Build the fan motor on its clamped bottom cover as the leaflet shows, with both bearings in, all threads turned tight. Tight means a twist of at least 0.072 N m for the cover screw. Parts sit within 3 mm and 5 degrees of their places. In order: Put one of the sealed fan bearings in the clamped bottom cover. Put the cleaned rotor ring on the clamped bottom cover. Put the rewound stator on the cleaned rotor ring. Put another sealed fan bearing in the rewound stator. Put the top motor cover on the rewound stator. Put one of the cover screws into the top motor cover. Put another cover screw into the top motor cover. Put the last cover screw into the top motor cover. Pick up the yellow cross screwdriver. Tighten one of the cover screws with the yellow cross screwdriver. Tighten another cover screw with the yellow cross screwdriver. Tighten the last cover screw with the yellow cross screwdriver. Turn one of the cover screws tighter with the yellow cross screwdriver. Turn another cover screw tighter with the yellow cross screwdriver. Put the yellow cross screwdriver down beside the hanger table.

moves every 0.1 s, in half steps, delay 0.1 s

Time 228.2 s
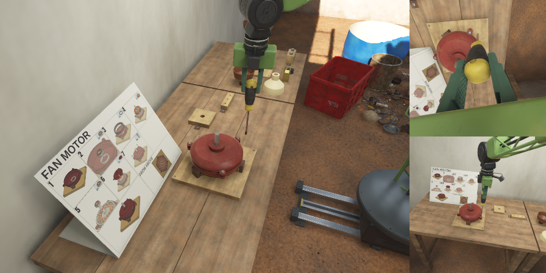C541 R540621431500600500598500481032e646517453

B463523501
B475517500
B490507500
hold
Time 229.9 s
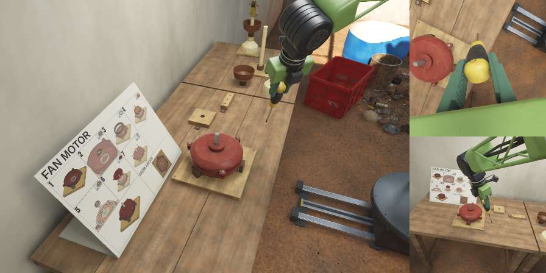C541 R555621434497590544591484539032e659519436

R511516530550446475500
R511520532551448470500
R513522532550452468500
R513526532550454466500
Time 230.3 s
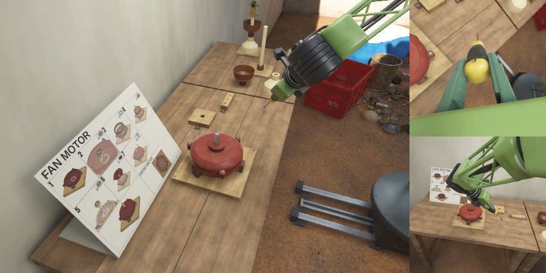C541 R558625440492570571565450557032e657523429

R516526535551454462500
R516528537551456460500
R515530538550460458500
R515530542550462458500
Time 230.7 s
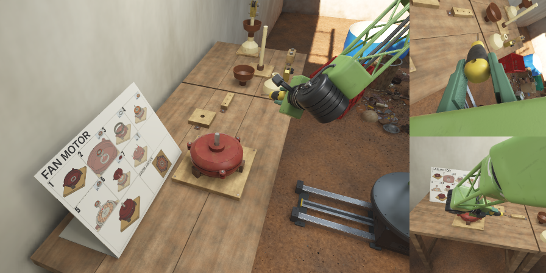C541 R560631447483547587532420550032e655527425

R518530543550462456500
R520530545549464454500
R521530547549466454500
R520530551549466454500
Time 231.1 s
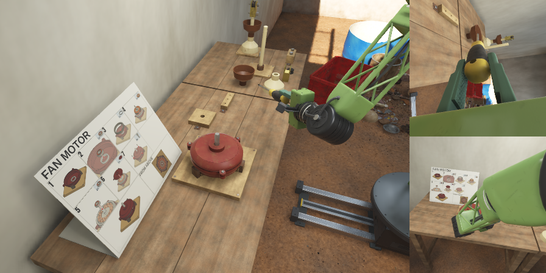C541 R565638458467518593487402515032e650533424

R522530552549468452500
R522528554549468452500
R523530558547470453500
R525530564546470451500
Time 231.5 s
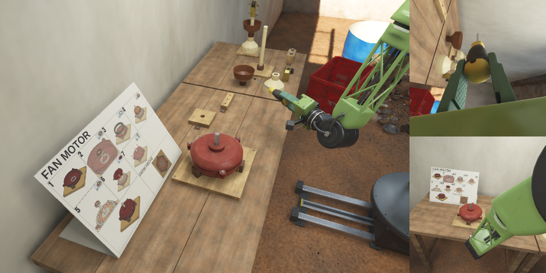C541 R569644470448501585455415473032e645537429

R523530567546468451500
R524532570547468453500
R523536577547468453500
R524540579547466453500
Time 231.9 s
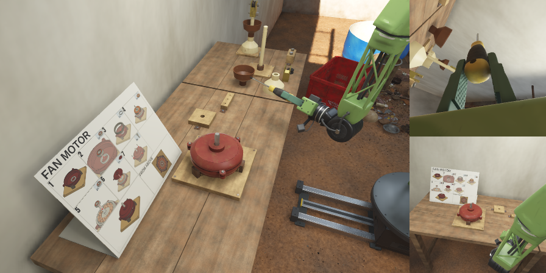C541 R574650482431496572441446440032e640539439

R524544581544466457500
R522552579541468462500
R516562572534470468500
R513570561525474474500
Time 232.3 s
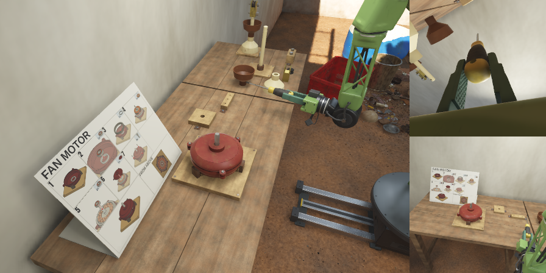C541 R579661499415500552448487415032e633544463

R508566537515486484500
R502554516505496493500
R497542503
R497536503
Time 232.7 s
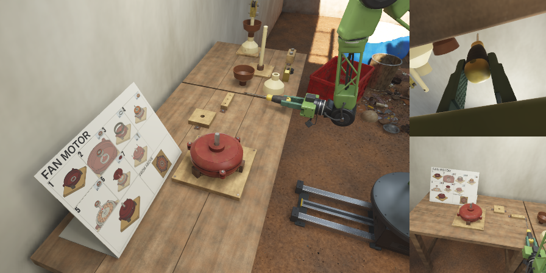C541 R580674506410505544456500410032e625556479

R496536501500500500500
R496530501
R497520503
hold
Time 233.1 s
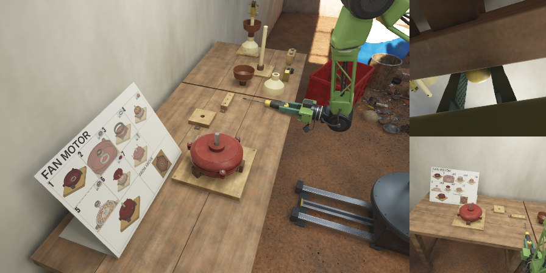C541 R579681507410506544456500410032e621563479

hold
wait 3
R500498500
R500496500
hold
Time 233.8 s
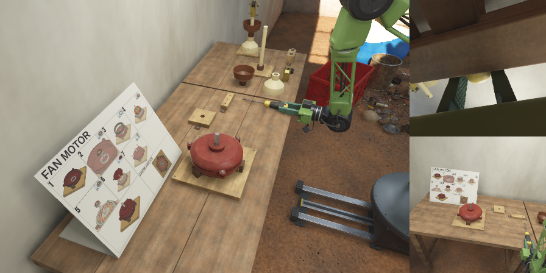C541 R579681507410506544456500410032e621563480

hold
hold
R500500500500500500512
hold
hold
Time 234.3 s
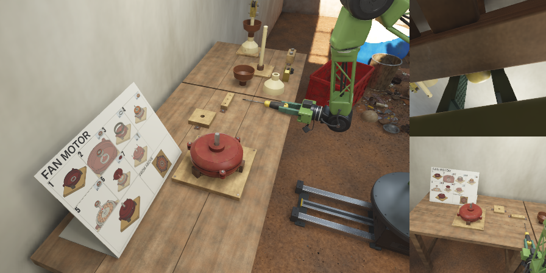C541 R579681507410506544456500410042e621562480

hold
hold
hold
R520492489
R541480481
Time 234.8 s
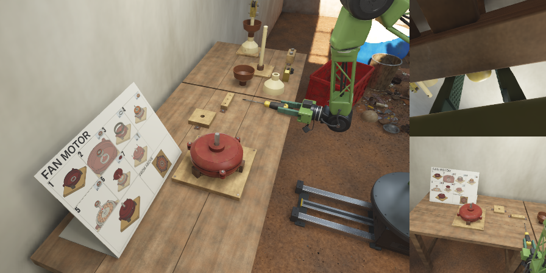C541 R579680507410506544456500410044e621562480

R546462475
R541446481500500500540
R526430488500500500540
R509422496500500500540
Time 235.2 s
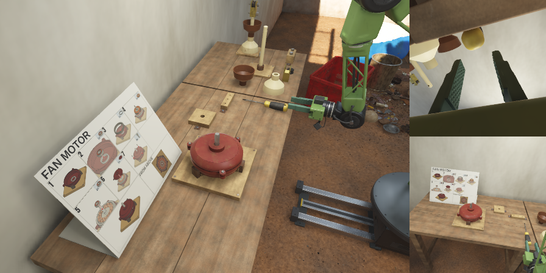C541 R589669502410506544456500410056e628551475

R502434500500500500540
R500454500500500500534
R498478500
hold
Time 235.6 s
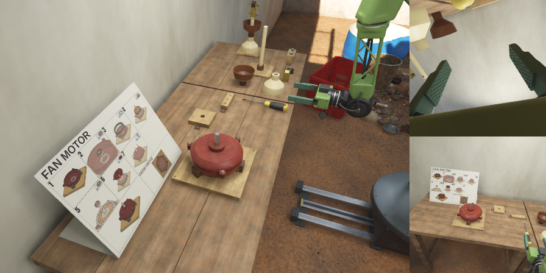C541 R589658502410506544456500410104e636540474

hold
hold
hold
hold
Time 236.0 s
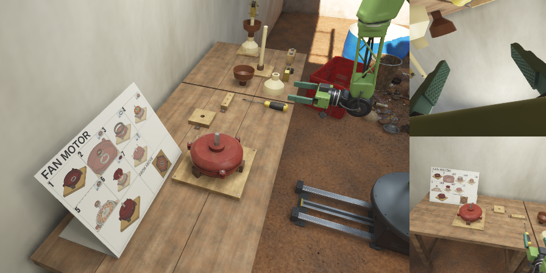C541 R589659502410506544456500410104e636540474

hold
hold
hold
hold
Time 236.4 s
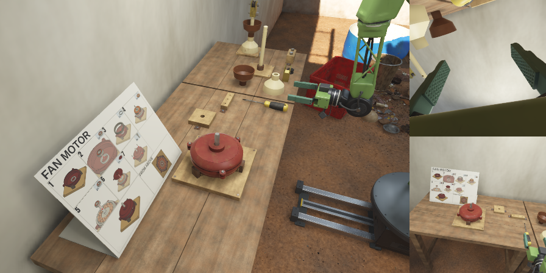C541 R589659502410506544456500410104e636540474

done
